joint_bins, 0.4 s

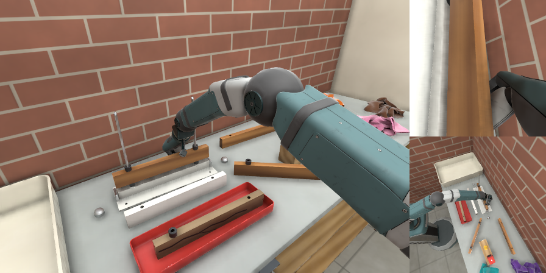R joints -6 63 59 22 -43, 805 65 32, 15 -40 -90, 77 63 -14, 24, tips 15 10 125, 21 54 126, 6 43 74. Torso joints 616. Base. Camera 105 299 527, 79 -39 -48, -46 -89 -3

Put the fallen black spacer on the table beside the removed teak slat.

128 131 128 125 128 64 128 128 128 128 127 128 128 128 128 128 128 128 128
